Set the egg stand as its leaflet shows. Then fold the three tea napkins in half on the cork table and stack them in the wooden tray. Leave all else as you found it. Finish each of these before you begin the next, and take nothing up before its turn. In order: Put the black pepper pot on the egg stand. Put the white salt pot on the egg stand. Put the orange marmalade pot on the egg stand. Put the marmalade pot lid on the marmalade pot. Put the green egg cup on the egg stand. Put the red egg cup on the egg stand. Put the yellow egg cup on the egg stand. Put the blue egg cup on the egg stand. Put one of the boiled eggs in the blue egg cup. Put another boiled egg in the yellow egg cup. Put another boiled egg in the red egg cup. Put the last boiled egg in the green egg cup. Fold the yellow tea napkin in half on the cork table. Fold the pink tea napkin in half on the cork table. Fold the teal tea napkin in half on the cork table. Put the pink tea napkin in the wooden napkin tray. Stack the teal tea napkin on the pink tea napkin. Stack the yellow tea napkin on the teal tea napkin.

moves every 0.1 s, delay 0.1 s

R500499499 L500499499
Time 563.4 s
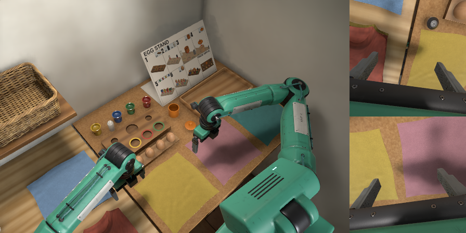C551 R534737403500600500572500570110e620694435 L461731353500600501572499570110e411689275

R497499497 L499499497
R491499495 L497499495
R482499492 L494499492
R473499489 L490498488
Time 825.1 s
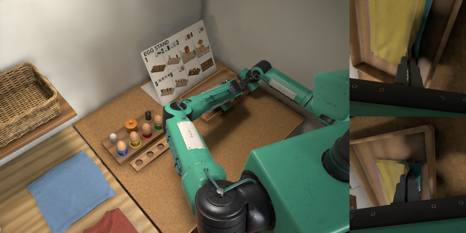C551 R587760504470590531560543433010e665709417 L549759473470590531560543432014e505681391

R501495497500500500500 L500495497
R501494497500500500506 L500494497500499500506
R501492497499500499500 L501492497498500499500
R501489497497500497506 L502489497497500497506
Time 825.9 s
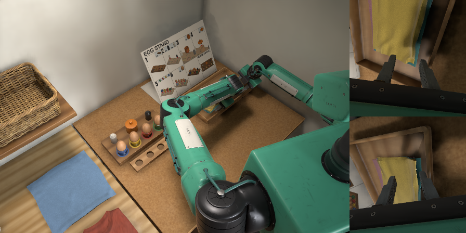C551 R588754503474593526562537431045e666706420 L550753472474593526562537431045e502677392

R502491497 L501490497
R500495498499500499500 L500496498
hold
hold
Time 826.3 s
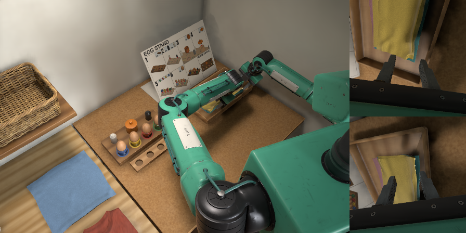C551 R589750502478595524563533430045e666704421 L551749471477595523563532429045e501675392

R498496495500500500503 L498495494500500500503
R496491491501500501510 L496490488500500500512
R494485485 L494483481
R493480480501500501510 L492479474500500500510
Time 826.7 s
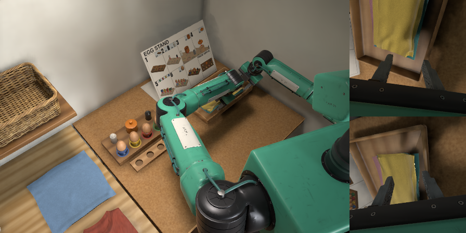C551 R589748500477594524563533430055e667704421 L551747469477595523563532429057e498675391

R489477473501500501500e504504496 L488476466e470487491
R485477467502500501508 L484477459499500499507e464487488
R482481461501500501500 L480482453e460491483
R480486457501500501508 L478487450499499499507e462495481
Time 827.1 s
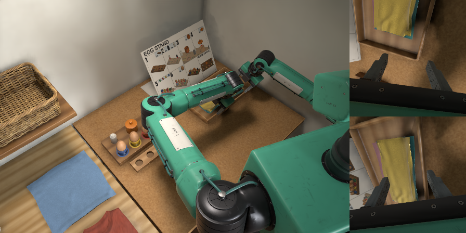C551 R584740490476593526563536431073e670705419 L546738456478595523563532429074e485670387

R479491456 L477491449498499499500
R478492456501500501507 L477493450498500499506
R478493456 L477494449498500499500
R478494455500499501507 L478494449498500499507
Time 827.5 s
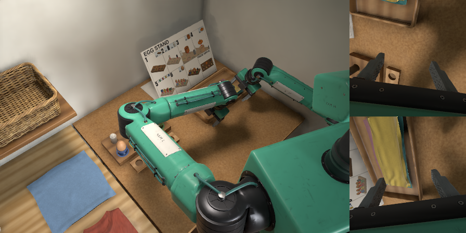C551 R576735472474593528562538431088e670709416 L537734435479595522564531429087e469668378

R479493456e487511494 L478493449498500499500
R480493457500500501506e485512494 L477493449498500499507
R480493458501500501500e484511495 L478494450
R481493460501500500505e485507497 L479494452498500499505
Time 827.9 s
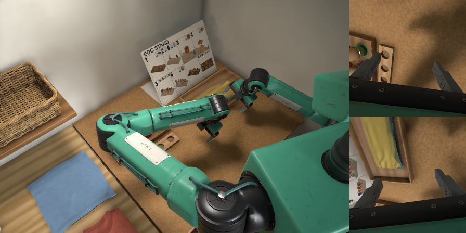C551 R568732454473592528562539432101e666714413 L528731414481596521564528429101e455667365

R483494464e489498504 L481494456
R486496470500500500503e492495507 L483495462
R489496476500500501500e492497505 L487497469499499500500
R491497480e494496505 L490497476499499500504
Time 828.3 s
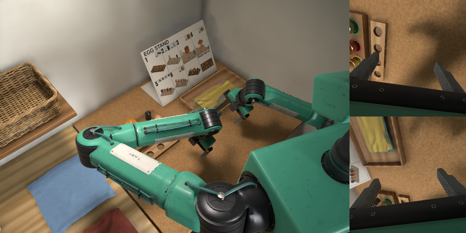C551 R560730439473592529562540432109e661714414 L520729396482596520564527428106e445666352

R494498486e497493507 L493497482499500500500
R497498491e499493507 L496498488
R499498495e499496504 L499498494
L500499498
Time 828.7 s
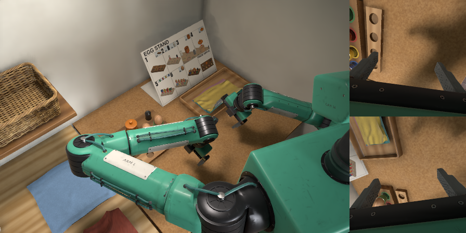C551 R557729433472592529561540432109e659712416 L517728388482597519565526428110e441665346

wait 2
L501499499
hold
R501499500
R502500500 L502499500
hold
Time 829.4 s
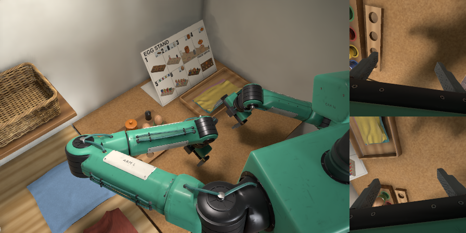C551 R557729432472592529561540432109e659712417 L517728388482597518565526428110e441665346

hold
hold
hold
hold
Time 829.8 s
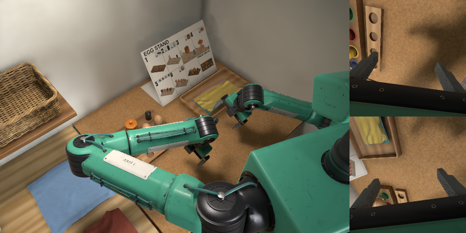C551 R558729433472592529561540432109e660712416 L517728388482597518565526428110e441665346

hold
hold
hold
hold
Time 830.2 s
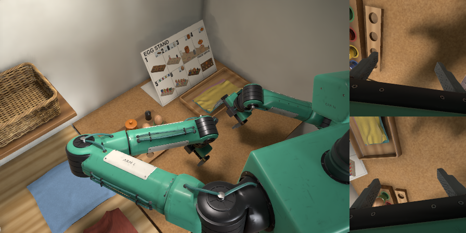C551 R558729433472592529561540432109e660712416 L517728388482597518565526428110e441665346

done
